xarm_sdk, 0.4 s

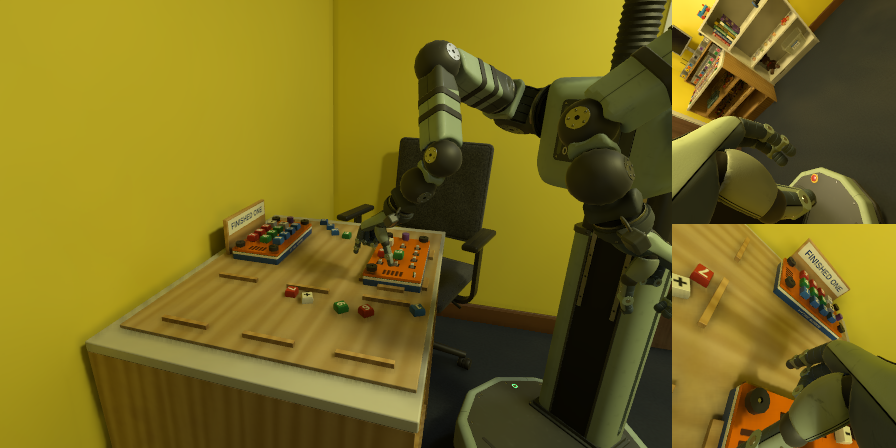R 494 -220 77, 0 1 -100, 30 -95 0, 60, tips 13 -10 103, 13 89 104, 5 37 63, -8 34 55. L 358 239 151, 1 0 -100, 86 -50 1, 35, tips 12 -15 104, 20 -63 105, 6 -63 105, -9 -34 56. Base. Camera 948 436 433, -45 -83 -33, -88 48 0
right.set_servo_cartesian([494.1, -220.2, 77.1, -179.7, -0.2, 17.4])
right.set_gripper_position(635)
right.move_thumb(13.1, -9.8, 103.5)
right.move_index(13.0, 89.1, 103.8)
right.move_middle(4.8, 36.8, 63.3)
right.move_ring(-8.2, 33.9, 55.2)
left.set_servo_cartesian([357.8, 238.6, 151.2, 179.5, -0.2, 59.7])
left.set_gripper_position(368)
left.move_thumb(12.3, -15.3, 104.2)
left.move_index(20.3, -62.7, 105.2)
left.move_middle(5.6, -63.1, 105.2)
left.move_ring(-8.7, -33.9, 55.5)
base.move(0.0, 0.0, 0.0)

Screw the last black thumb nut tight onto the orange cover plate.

right.set_servo_cartesian([494.7, -264.6, 78.3, -179.8, -0.1, 17.9])
right.set_gripper_position(458)
right.move_thumb(12.7, 3.9, 104.6)
right.move_index(12.5, 79.7, 105.2)
right.move_middle(5.2, 36.5, 62.1)
right.move_ring(-8.2, 33.9, 54.9)
left.set_servo_cartesian([357.8, 239.1, 151.1, 179.5, -0.2, 59.7])
left.set_gripper_position(371)
left.move_thumb(12.5, -15.2, 104.2)
left.move_index(20.3, -62.5, 105.1)
left.move_middle(5.7, -63.2, 105.3)
left.move_ring(-8.7, -33.8, 55.6)
base.move(-0.1, -0.1, 0.0)
